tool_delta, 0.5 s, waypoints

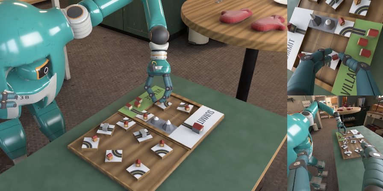R -370 404 639, 65 34 68, 71 5 -71, 126, tips 0 -75 146, 12 74 147, -12 74 147. L 59 631 928, 0 89 -47, -91 20 37, 15, tips 0 17 146, 12 -15 147, -12 -16 147. Base. Camera 679, 0 55 83, 100 -1 0

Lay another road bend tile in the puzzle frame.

L498500503500500500485t500494498i500506499m500506499 B500500500
